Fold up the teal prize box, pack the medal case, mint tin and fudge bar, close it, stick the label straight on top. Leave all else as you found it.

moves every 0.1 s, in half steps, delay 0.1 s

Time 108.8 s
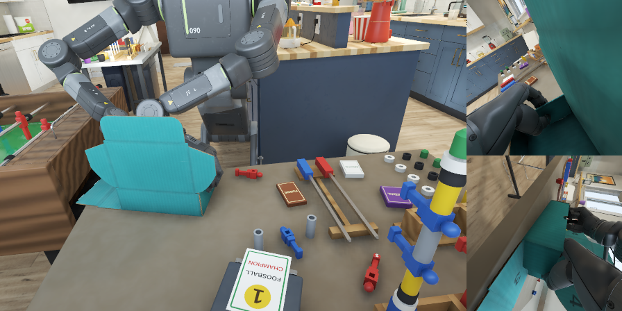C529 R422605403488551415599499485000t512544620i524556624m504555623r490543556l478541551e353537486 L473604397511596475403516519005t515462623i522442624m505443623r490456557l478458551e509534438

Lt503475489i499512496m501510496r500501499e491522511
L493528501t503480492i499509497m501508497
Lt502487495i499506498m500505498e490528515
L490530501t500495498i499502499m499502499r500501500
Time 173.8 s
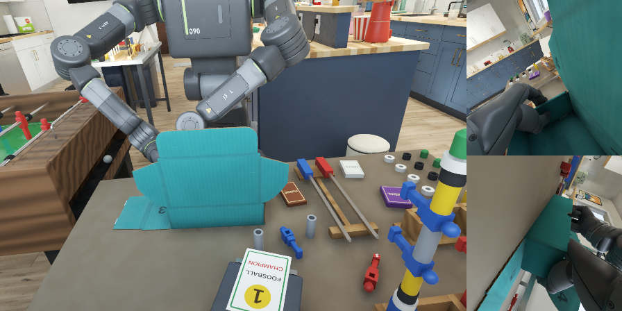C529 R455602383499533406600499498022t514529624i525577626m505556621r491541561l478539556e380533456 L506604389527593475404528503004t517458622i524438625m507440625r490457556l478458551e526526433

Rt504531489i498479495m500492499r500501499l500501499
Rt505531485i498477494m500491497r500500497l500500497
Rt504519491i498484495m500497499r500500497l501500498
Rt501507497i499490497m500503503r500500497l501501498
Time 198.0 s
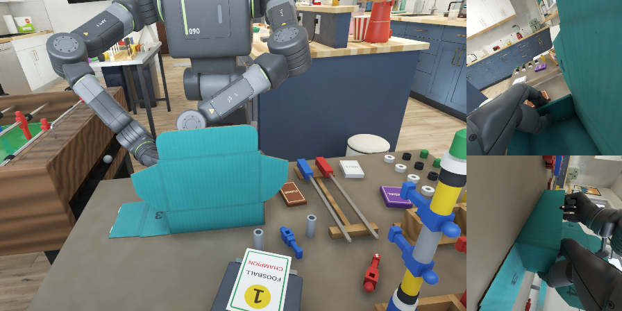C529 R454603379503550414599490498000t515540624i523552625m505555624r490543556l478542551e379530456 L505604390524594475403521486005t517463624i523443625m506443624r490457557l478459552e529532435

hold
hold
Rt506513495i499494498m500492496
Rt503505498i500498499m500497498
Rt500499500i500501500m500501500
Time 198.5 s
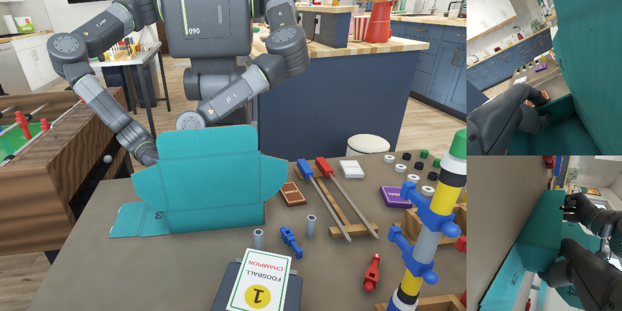C529 R454604379503550413599490498000t515540624i523552625m505555624r490543556l478542551e379531456 L505604390525594477403522486005t517463624i523443624m506443624r490456557l478459551e528532435

hold
Rt501499500i500502500m500502500
Rt501498500i500502500m500502500
Rt502495500i500505500m500505500
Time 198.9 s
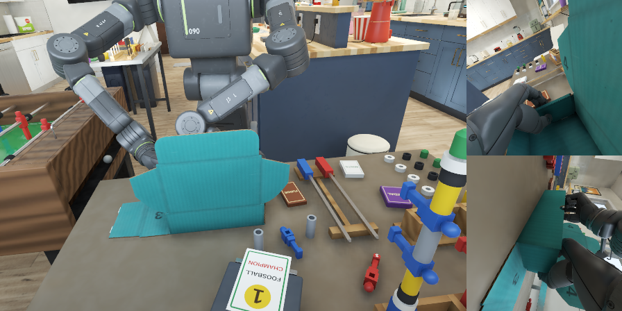C529 R454604380503550414599490498003t514538624i523554625m505557624r490543556l478542551e379531456 L505604390525594477403522486005t517462624i523443624m506443624r490456557l478459551e528532435

Rt501493500i500507500r500498503l500499501
Rt501495501i500506501r500498507l501498505
Rm501502501r500499505l501498507
Rr500500502l501498505
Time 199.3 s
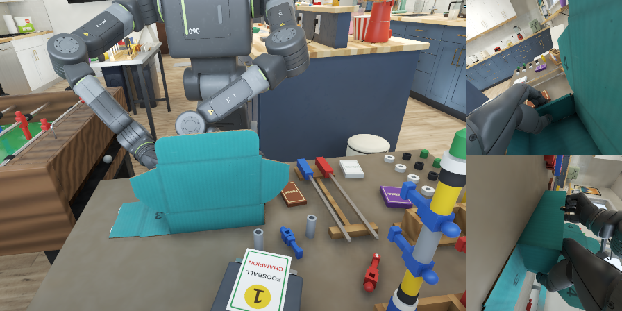C529 R454604380503550414599490498015t515531624i523561625m505561625r490541561l478540554e379531456 L505604390525594477403522486005t517462624i523443624m506443624r490456557l478459551e528532435

Rr500500502l500500503
Rl500500502
Ri500501500r500500502
R501498501r500500502
R494480505t500498500i500503500m500503500r500500502l501500501
R484460512t500500499i500501500m500501500
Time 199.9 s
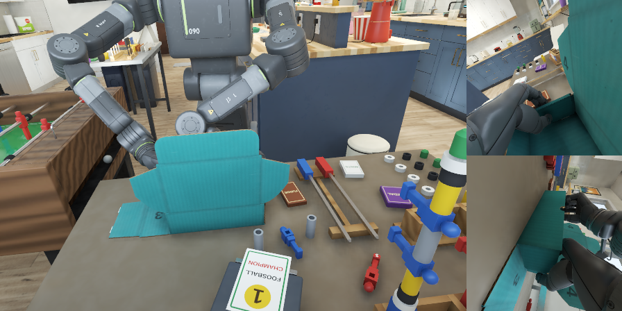C529 R454604380503550414599490498016t515531625i523562626m506562625r490541564l478540559e379531456 L505604390525594477403522486005t517462624i523443624m506443624r490456557l478459551e528532435

R470450515506510500500t500497500i500503500m500504500e469442499
R458458517514522500500t500497500e476428492
R451466516520532501500m500502500
R447472514523536501500t500499500e485438495 Lt499486495
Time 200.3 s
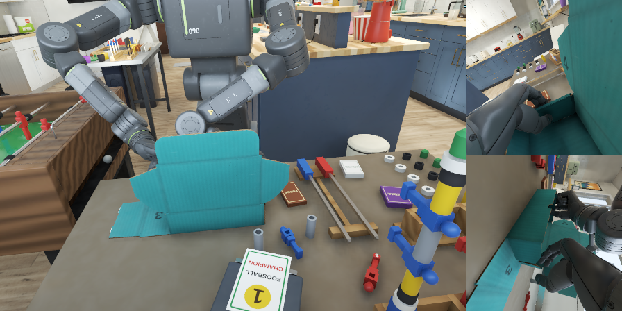C529 R449597382498554416599490491022t515528625i523565626m506566625r490541565l479540559e374522456 L505604390525594477403522486005t517462624i523443624m506443624r490456557l478459551e528532435

R452478510525536504500t500494500i500506500m500505500e490450498
R457484504528532506500t500490500i500510500m500510500e494456497
R465490498532530508500e509454489 L503512503502498493500e477504502
R469498493534528509500e522454482 L500512503502496484500
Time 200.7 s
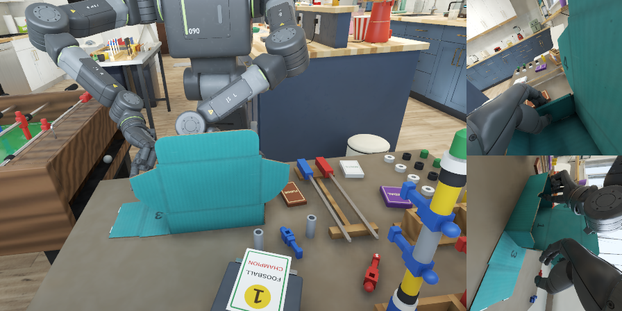C529 R438593385479566428595495468033t515523625i523571626m506571625r490541565l479540559e372511455 L505604390525594477403522486005t517462624i523443624m506443624r490456556l478459551e528532435

R475500491534526509500e532450478 L500510503502494479500
R473502489537524509500e535456478 L498510504503492477500
R475500488537524509500e536462480 L498508504503492477500
R473500489535526508500e539466480 L497508503503494477500e440532524
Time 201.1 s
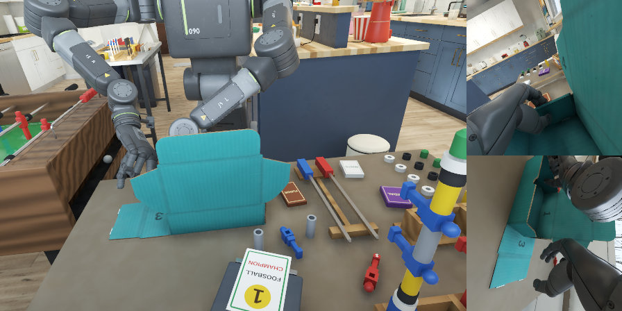C529 R431594384464578449587510453043t515518625i523576626m506576625r490541565l479540559e377502452 L505604390536591479407533484005t517462624i523442624m506442624r490456557l478459551e520533436

R475500491534522507500e537474481 L500512503500496483500e451532524
R478502491532518505500e529486487 L501518504e468528522
R483504491530510497500e513504493 L501524504e480524516
R487508493527504491500e496524501 L501528504e483526516
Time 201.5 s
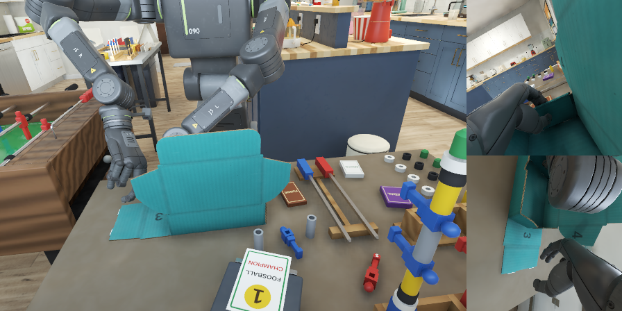C529 R425594382454585473579526445043t515518625i523576626m506576625r490541565l479540559e383497448 L505604390546587482411543483006t517462623i523441625m506442625r490456557l478459551e512537439

R492510494522496482500e474544511 L504530504
R495510494519490476500e463560519
R496512493518484469500
R499512493514482465500
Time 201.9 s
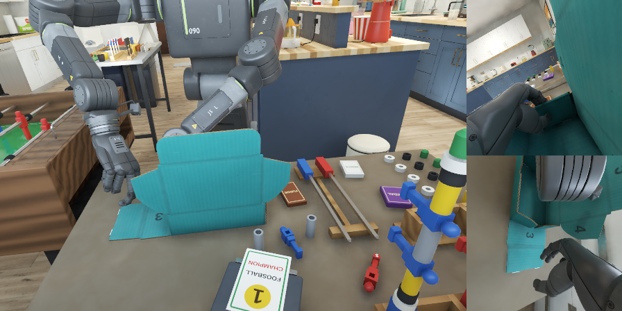C529 R424596382463592487582526449043t515518625i523576626m506576625r490541565l479540559e380504450 L505604390546587483412543483006t517462623i523441625m506441625r490456557l478459551e511538440

R502514493512480464500
R502514493512478464500
R500514492512478464500
R503514492512480466500
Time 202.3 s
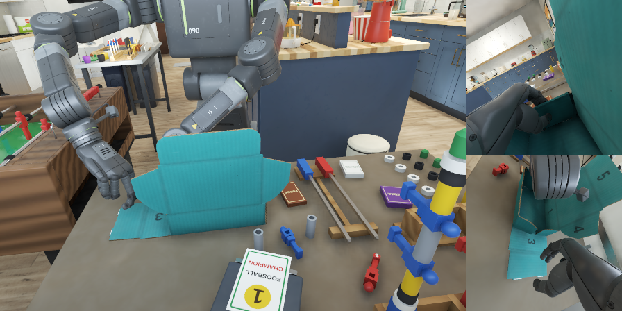C529 R424599381487599493592509462043t515518625i523576626m506576625r490541565l479540559e376519454 L505604390546587483412543483006t517462623i523441625m506441625r490455557l478459551e511538440

R503510494509486475500
R504504496505492487500
R501500499 L504528504
hold
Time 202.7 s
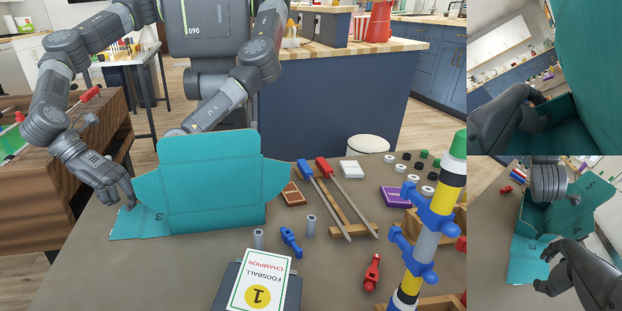C529 R425601380505600499596495471043t515518625i523576626m506576625r490541565l479540559e381528454 L505604390546587483412543483006t517462623i523441625m506441625r490455557l478459551e511538440

hold
hold
hold
R504500496
hold
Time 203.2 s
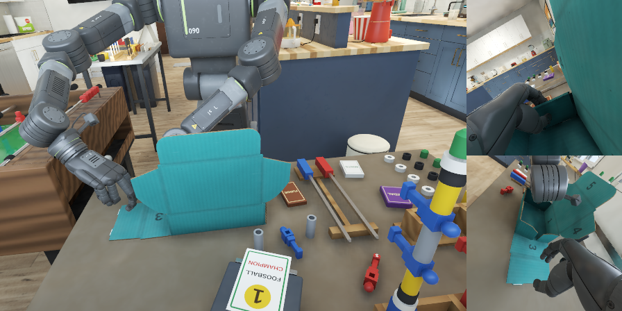C529 R425601380505600499596495472043t515518625i523576626m506576625r490541565l479540559e381528454 L505604390546587483412544483006t517462623i523441625m506441625r490455558l478459551e511538440

hold
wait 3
L504530504
Lt500488496i499506498m500505497e491524514
Lt500490497i499505499m500504498r500501499
